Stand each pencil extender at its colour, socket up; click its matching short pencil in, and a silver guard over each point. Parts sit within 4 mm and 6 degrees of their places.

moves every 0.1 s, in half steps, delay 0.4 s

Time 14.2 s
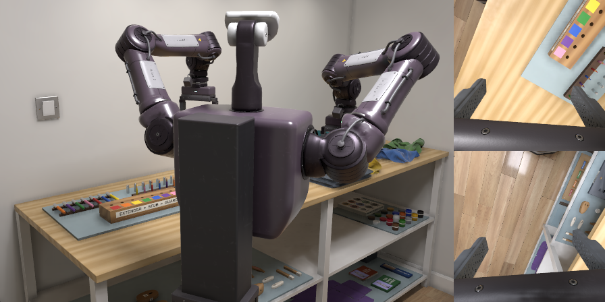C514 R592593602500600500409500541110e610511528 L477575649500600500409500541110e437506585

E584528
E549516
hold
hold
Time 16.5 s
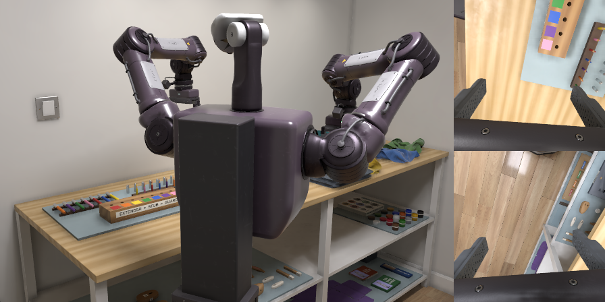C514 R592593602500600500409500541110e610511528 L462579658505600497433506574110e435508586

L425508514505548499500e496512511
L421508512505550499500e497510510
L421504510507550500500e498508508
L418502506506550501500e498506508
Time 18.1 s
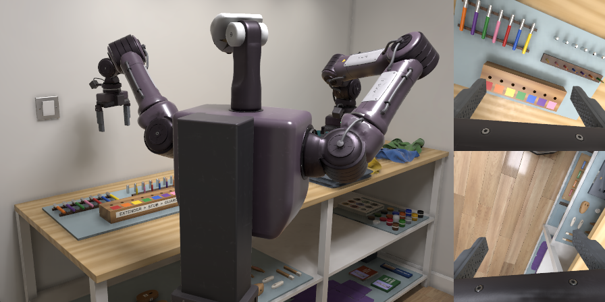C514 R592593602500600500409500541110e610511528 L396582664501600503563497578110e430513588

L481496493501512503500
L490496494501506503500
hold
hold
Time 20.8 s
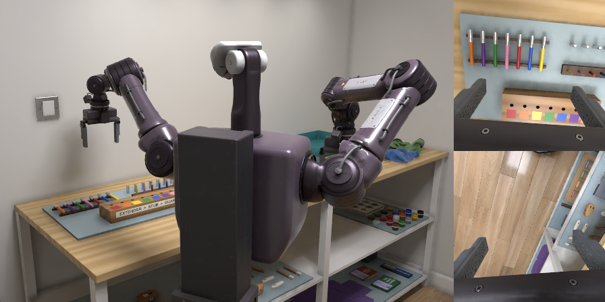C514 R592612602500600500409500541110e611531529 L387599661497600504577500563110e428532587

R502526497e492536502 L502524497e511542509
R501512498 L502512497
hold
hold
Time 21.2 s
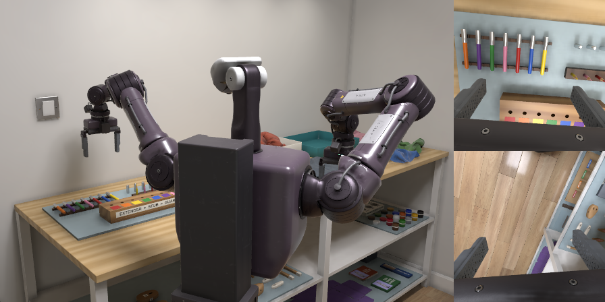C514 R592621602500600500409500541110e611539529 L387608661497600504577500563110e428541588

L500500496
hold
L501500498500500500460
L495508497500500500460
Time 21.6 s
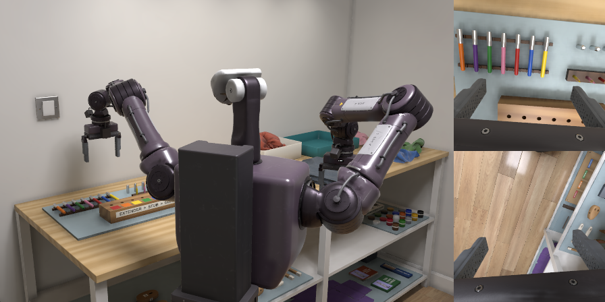C514 R592623602500600500409500541110e610542528 L387610661497600504577500563110e429543588

L485520498500500500460
L469542501498500499460
L455562502498502499460
L445578503498500496460
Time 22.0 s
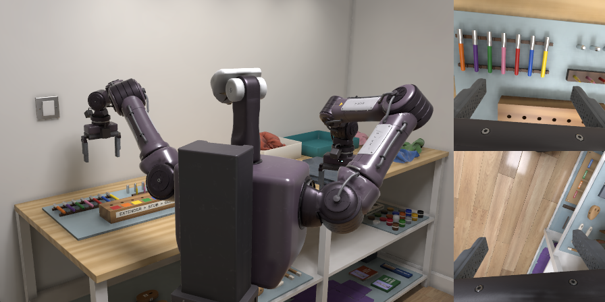C514 R592623602500600500409500541110e610542528 L387611662497600504577500563110e428544588

L441582503498500496461
L443580502
L447576504498500499500
L461562500
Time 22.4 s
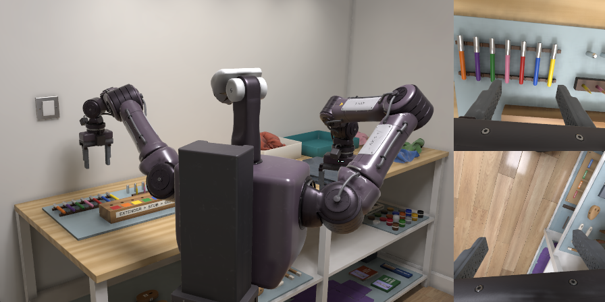C514 R592623602500600500409500541110e610542528 L379622662498600502578500563056e423552593

R502500497 L480544498
L494520499
L499504497
hold
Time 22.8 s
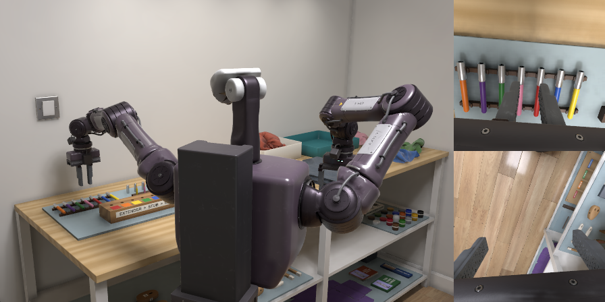C514 R592623602500600500409500541110e611542528 L366640663500600499578500563024e419566599

hold
L502514497
L503530495
L501532494
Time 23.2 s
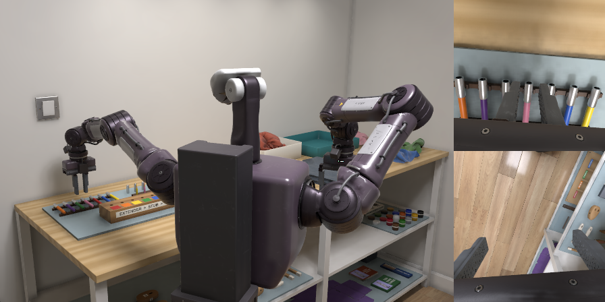C514 R592623602500600500409500541110e611542528 L365644664500600500578500563024e418568599

L502526497
L502516497
hold
hold
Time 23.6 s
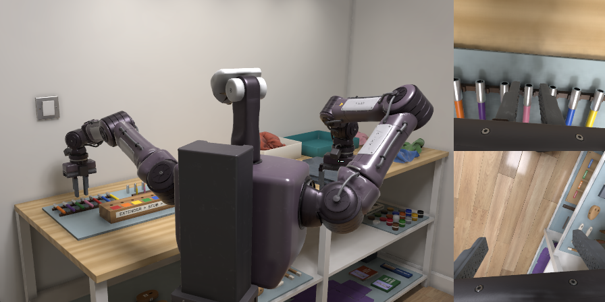C514 R592623602500600500409500541110e611542528 L365649664500600500578500563024e417570599

L502496497500500500476
hold
hold
hold
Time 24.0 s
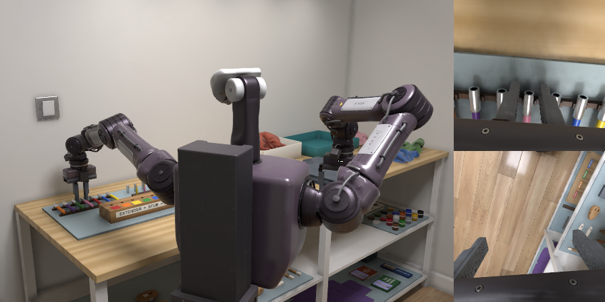C514 R592623602500600500409500541110e611542528 L365652664500600500578500563024e417571599

hold
hold
hold
hold
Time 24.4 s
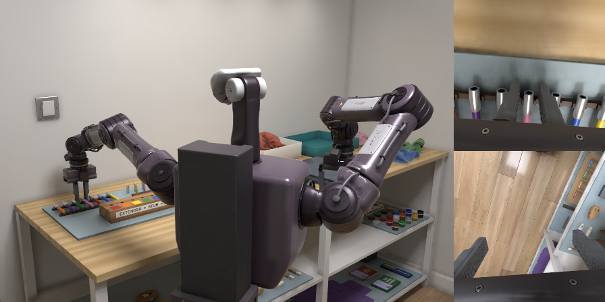C514 R592623602500600500409500541110e611542528 L365652664500600500578500563012e417571599

L502478497
L503458499504502500500
L512446511517512498500e490474478
L522442522529522498500e471466451
L527450525536524498500
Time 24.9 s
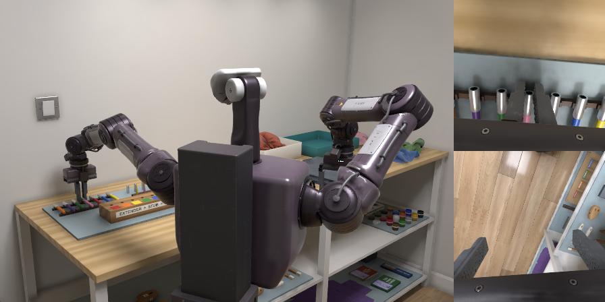C514 R592623602500600500409500541110e611542528 L365650664500600500578500563011e417570599

L529460521536524498500
L532466521536524498500
L538464522536524498500e461494427
L544464521536524498500e471490430
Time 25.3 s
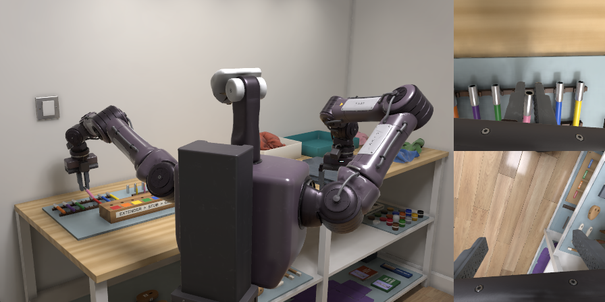C514 R592623602500600500409500541110e611542528 L368639668502598519585488551011e411563588

L551462516540526498500e473494427
L562462513544528495500e469508422
L568460509546530496500
L574460508546532496500
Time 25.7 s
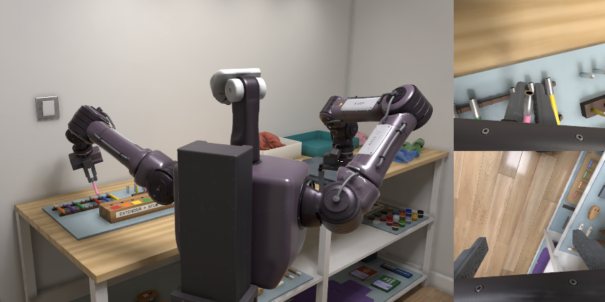C514 R592623602500600500409500541110e610542528 L375633673508591540592477532011e403561576

L581464503546532496500
L589466498546532496500
L595468492548532497500
L598468487548532497500
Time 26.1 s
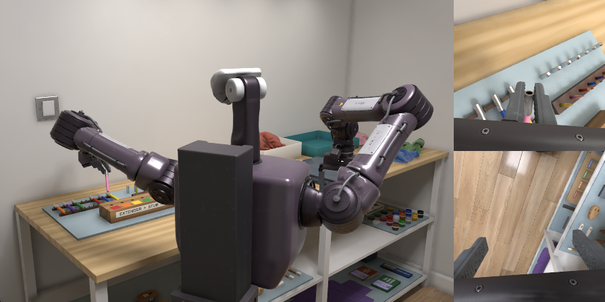C514 R592623602500600500409500541110e610542528 L391624676524570567595469498011e396563554

L604470484546532496500
L609472480546530496500
L614476474546530496500
L616478470544532495500
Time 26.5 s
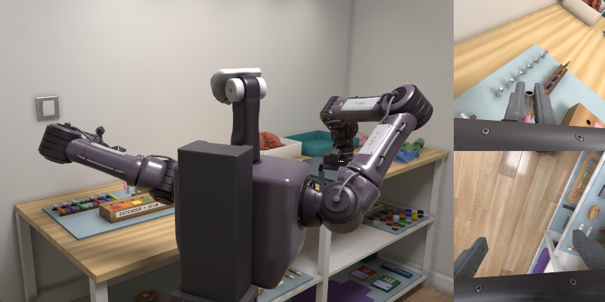C514 R592623602500600500409500541110e610542529 L411618675543543579590474465011e392570544

L608484470539528497500
L590492471533522498500
L560506479523516497500e495526525
L529520489510508499500
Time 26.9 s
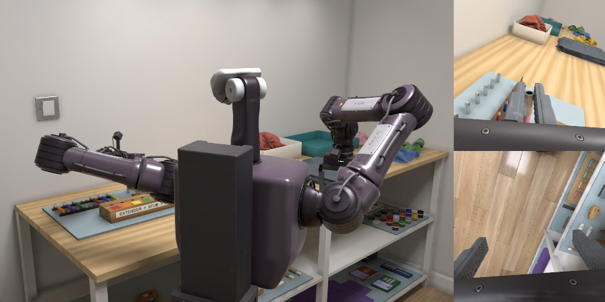C514 R592623602500600500409500541110e610542529 L436613670563514577578489438011e391576543

L509518496504502500500
hold
hold
hold
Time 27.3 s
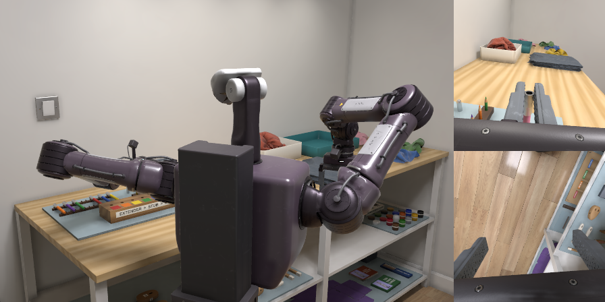C514 R592623602500600500409500541110e610542529 L450614666571500570570499429011e390581548

hold
hold
hold
hold
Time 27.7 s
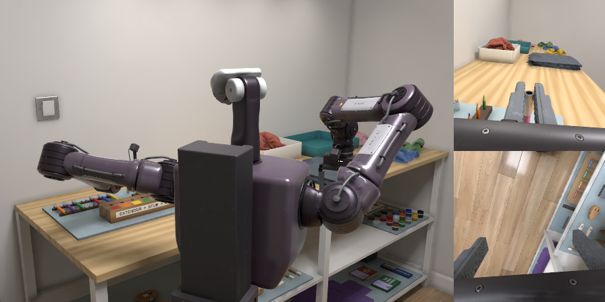C514 R592623602500600500409500541110e610542529 L450615667571500570570500429011e390581548

L501498498
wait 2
L499504497
L499510497
L501514498
L502520497
L502528497
L501530498
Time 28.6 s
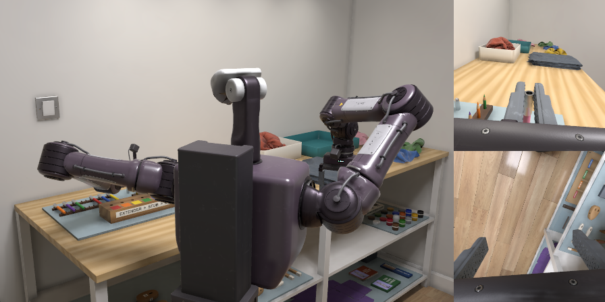C514 R592623602500600500409500541110e610542529 L450617667571500570570500429011e390582549

L501528498
L502520497500500500513
L500508496
hold
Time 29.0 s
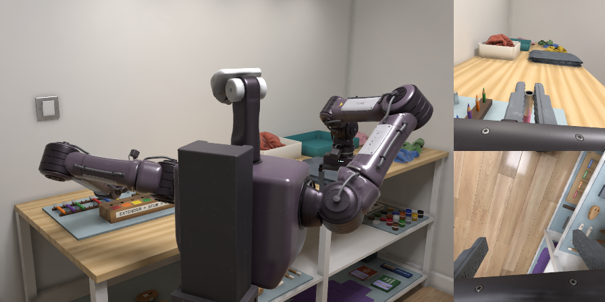C514 R592623602500600500409500541110e610542529 L450623667571500570570500429011e390583552

hold
L501498498
hold
hold
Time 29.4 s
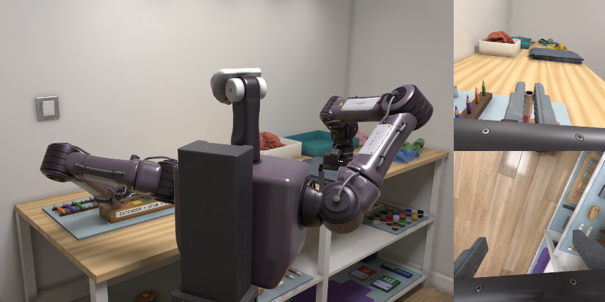C514 R592623602500600500409500541110e610542528 L450626667571500570570500429019e390583553

hold
L501494498
L498480499
L487466499496498500500
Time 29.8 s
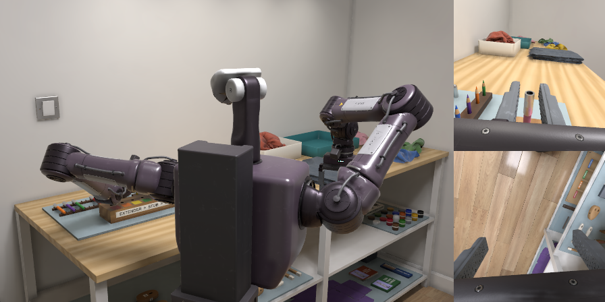C514 R592623602500600500409500541110e610542529 L450626667571500570570500429024e390583553

L447472504481488501500
L404490509468478503500
L383502511460472502500e506470457
L378508511455470502500e507472467
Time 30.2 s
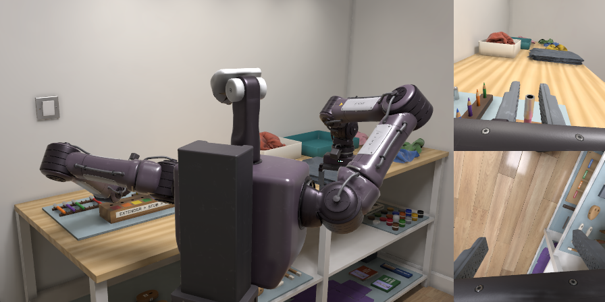C514 R592623602500600500409500541110e610542529 L450623667571500570570500429024e390583553

L379510506454468504500
L381514503453468505500
L385516498454468504500
L390518494452468503500
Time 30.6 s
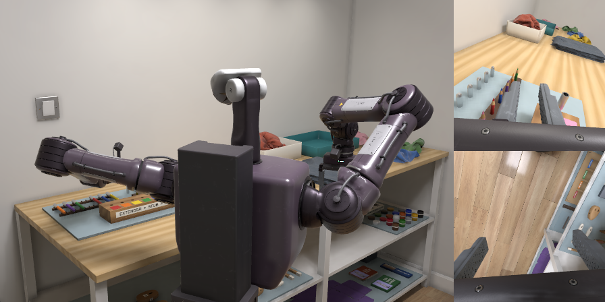C514 R592623602500600500409500541110e610542528 L425622670556524579583482447024e391576542

L395520490451468504500
L400522486451468504500
L407524481454468504500
L413524479454468504500
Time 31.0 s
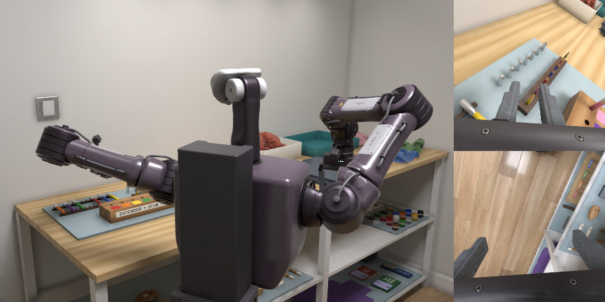C514 R592623602500600500409500541110e610542529 L399626670536554576593470478024e394567543

L416526474451468504500
L425528470451468504500
L436526470457470503500
L445524471463474504500
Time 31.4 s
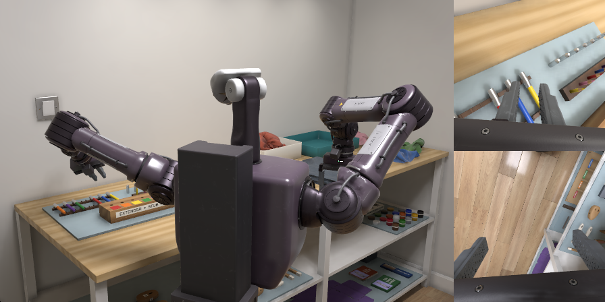C514 R592623602500600500409500541110e610542529 L377631667518579558595470512024e398560555

L451522469466476503500
L456522468466476503500
L459524467464476502500
L467522469468480503500
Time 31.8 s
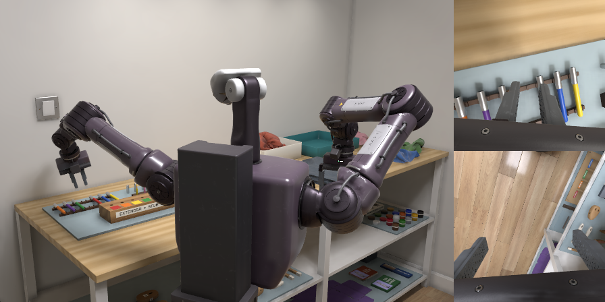C514 R592623602500600500409500541110e610542528 L362638661506595531589481542024e404558573

L477518473476484502500
L486508480485490503500
hold
hold
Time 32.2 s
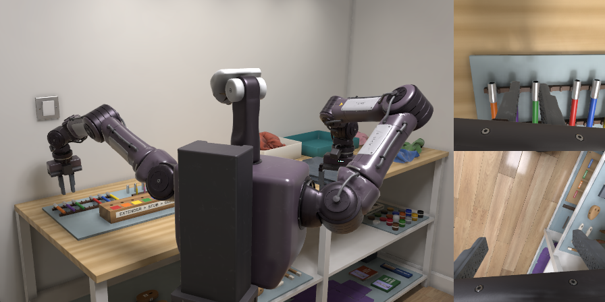C514 R592623602500600500409500541110e610542528 L353643655501600507580495560024e411565590

hold
hold
hold
L500514496
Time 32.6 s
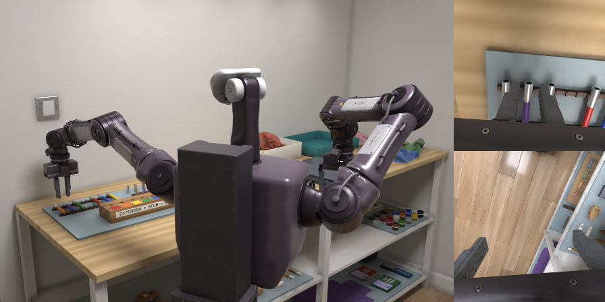C514 R592623602500600500409500541110e611542528 L351644653500600500577500563024e413568594

L500530496
L500534496
L502528497
L502514497
L502502497
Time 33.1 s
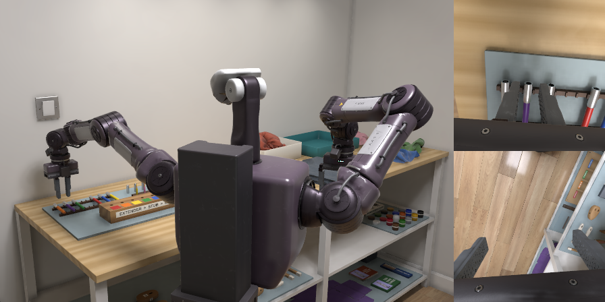C514 R592623602500600500409500541110e610542528 L351645653500600500578500563024e413569594

hold
L503496495501500498476
hold
hold
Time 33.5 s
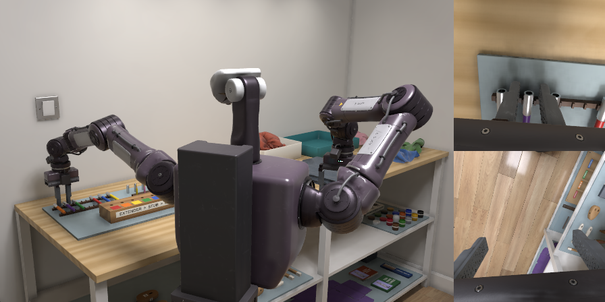C514 R592623602500600500409500541110e611542528 L351652653500600500578500563024e412571594

hold
L502498497
hold
hold
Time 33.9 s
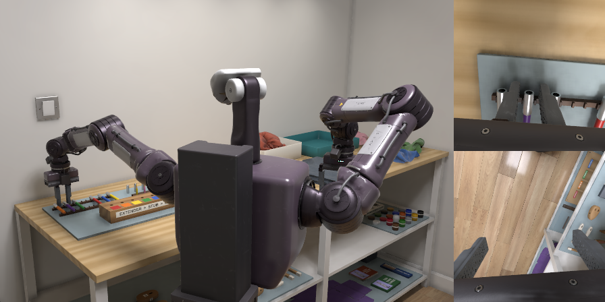C514 R592623602500600500409500541110e611542528 L351652653501600500578500563023e411571594

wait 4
L503498495
hold
hold
hold
L502478497
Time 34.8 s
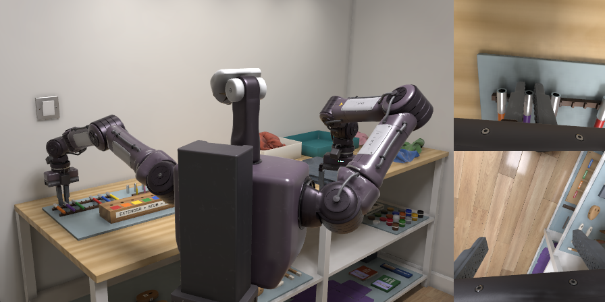C514 R592623602500600500409500541110e611542528 L351652653500600500578500563011e411571594

L504458500503502499500
L515444513517512498500
L525442524532522497500
L534446529539526497500
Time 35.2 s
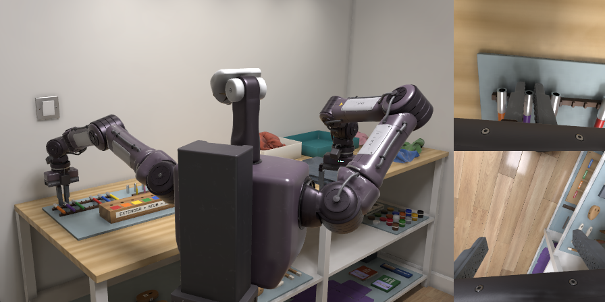C514 R592623602500600500409500541110e611542528 L351650653501600500577500563011e411570594

L539458529539528497500
L543462529541528496500e469478422
L552460530544530495500e472482417
L562458524546532496500
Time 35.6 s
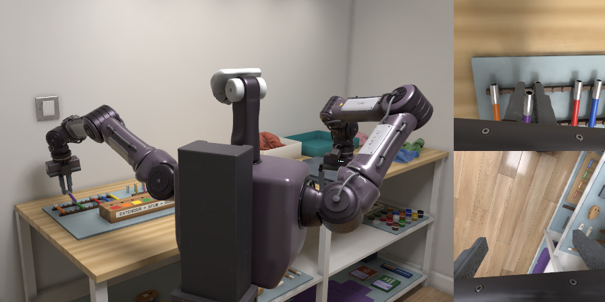C514 R592623602500600500409500541110e611542528 L356639658503598520585487550011e408561582

L569458521547532495500
L573460517547532495500
L580462514547532495500
L586464508547532495500
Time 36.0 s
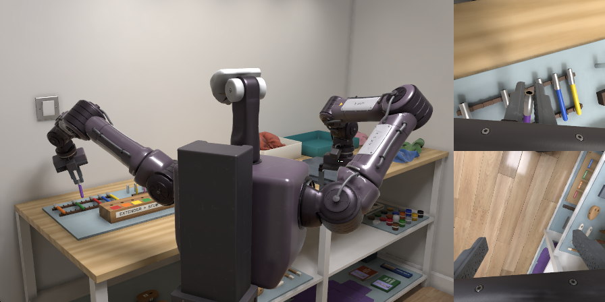C514 R592623602500600500409500541110e610542528 L367631665514587548594473523011e401557563

L591466502547532495500
L597466496547532495500
L603468493546534496500
L608472489546534496500
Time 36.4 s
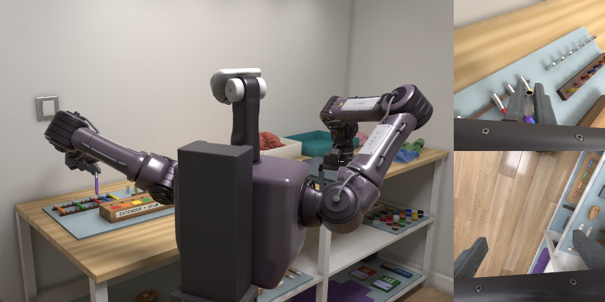C514 R592623602500600500409500541110e610542529 L385623668531564570594467488011e395563547

L613474484547532495500
L616476479547532495500
L619478474544532495500
L613484473539528497500
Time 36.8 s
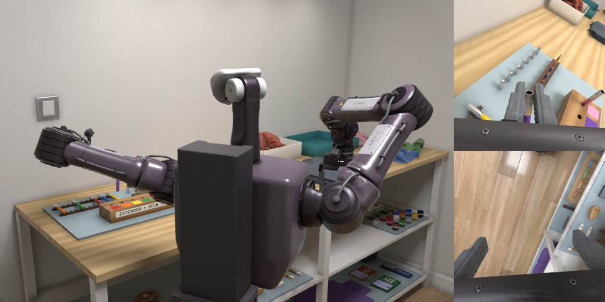C514 R592623602500600500409500541110e610542529 L407617667551536578586475455011e392571538

L598492474534524497500
L572504479524518498500
L537518489513510498500
L513518494
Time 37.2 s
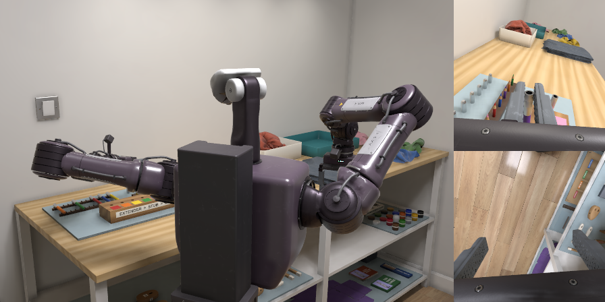C514 R592623602500600500409500541110e610542529 L433612662569509572572492431011e390579538

L502510497502502501500
hold
hold
hold
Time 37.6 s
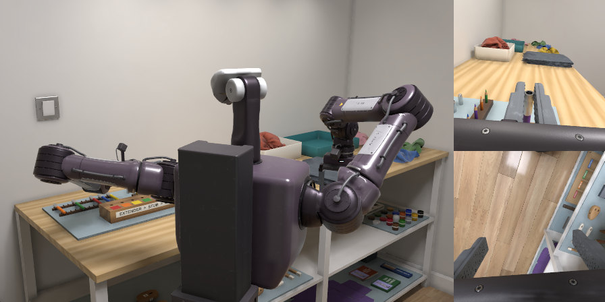C514 R592623602500600500409500541110e610542529 L443615660575500566566499425011e389582542

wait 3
L499496497
hold
L501498498
hold
hold
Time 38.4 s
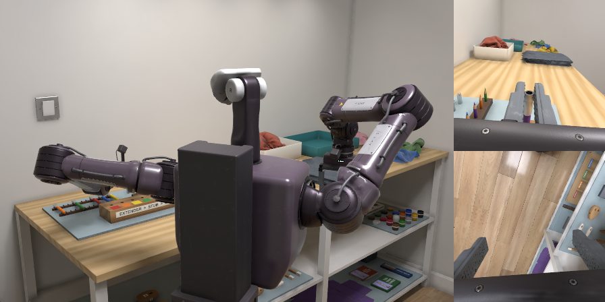C514 R592623602500600500409500541110e610542529 L442616660576500565565500424011e389582542

L499504497
L499510497
L502514497
L502518497
L501526498e498514511
L501532498
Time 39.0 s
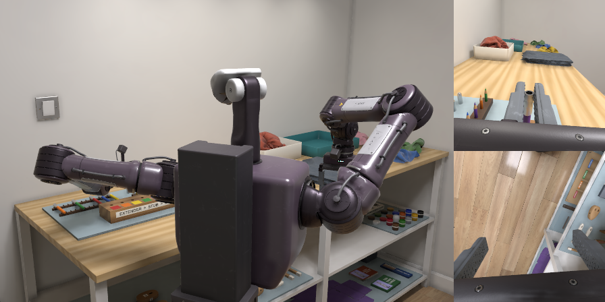C514 R592623602500600500409500541110e610542529 L442617660576500565565500424011e389582543

L501526498
L502518497500500500513
L502508497
hold
